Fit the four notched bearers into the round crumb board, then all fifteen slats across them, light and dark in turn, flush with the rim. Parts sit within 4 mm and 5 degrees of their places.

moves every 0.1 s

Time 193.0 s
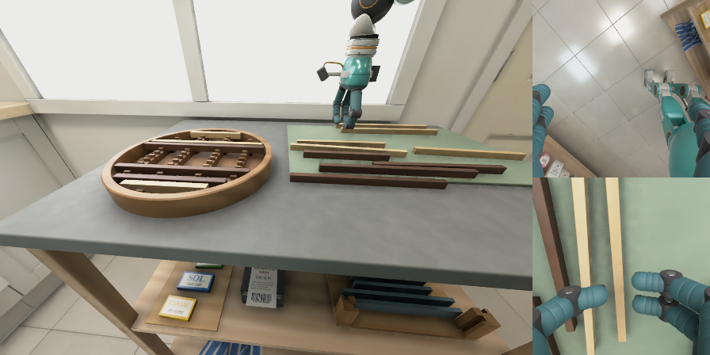C532 R548533365500600501507499600019t500480629i512516630m488516630e602445321 L394470191501600500569499572126t500575645i512426647m488426647e411447127 E454533

Rt500501500i500499500m500499500
R500502499t500503499i500498499m500498499
R500509499t500501501i500501501m500501501
R500517498
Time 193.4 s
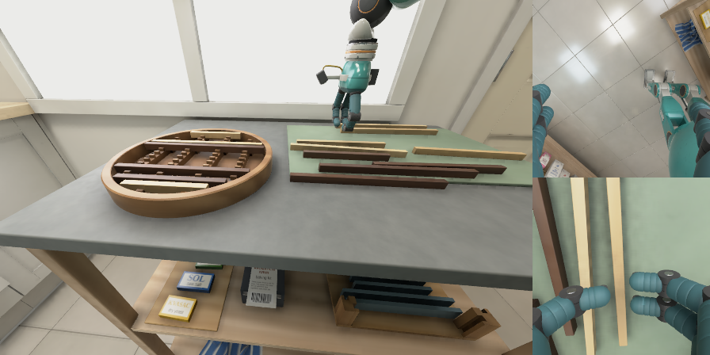C532 R548536365500600501507499600016t500482629i512515630m488515630e601445322 L394470191501600500569499572126t500575645i512426647m488426647e411447127 E454533

R500520499
R500519499i500501500m500501500
R500514500
R500509500
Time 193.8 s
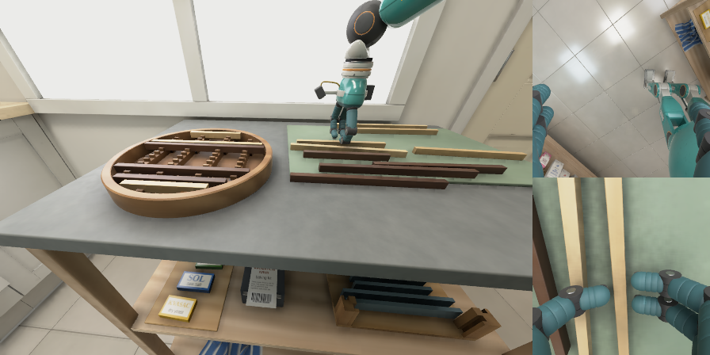C532 R548543365500600501507499600017t500482630i512516631m488516631e599447324 L394470191501600500569499572126t500575645i512426647m488426647e411447127 E454533

R500505500
hold
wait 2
Rt500506500i500495500m500495500
hold
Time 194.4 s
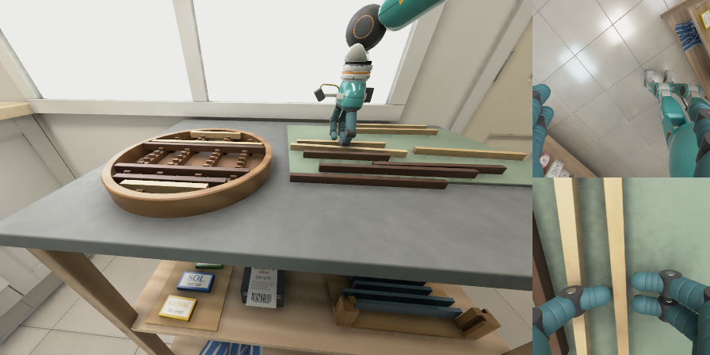C532 R548544365500600501507499600015t500483630i512516631m488516631e599447324 L394470191501600500569499572126t500575645i512426647m488426647e411447127 E454533

Ri500495500m500495500
Rt500504500i500495500m500495500
Rt500503500i500495500m500495500
Rt500499499i500499499m500499499
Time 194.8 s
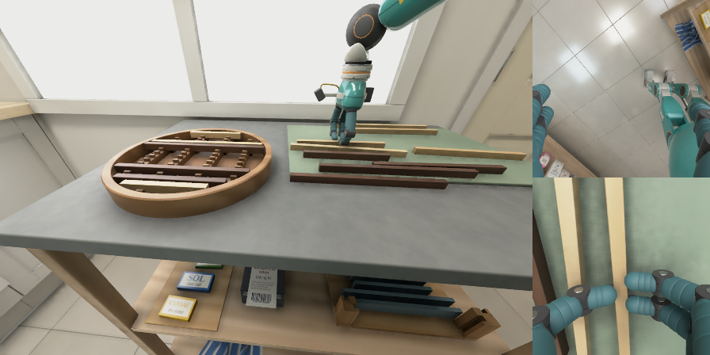C532 R548544365500600501507499600006t500488630i512511632m488511632e599447324 L394470191501600500569499572126t500575645i512426647m488426647e411447127 E454533

Rt500501498i500498498m500498498
Rt500504496i500497497m500497497
Rt500505497i500497498
hold
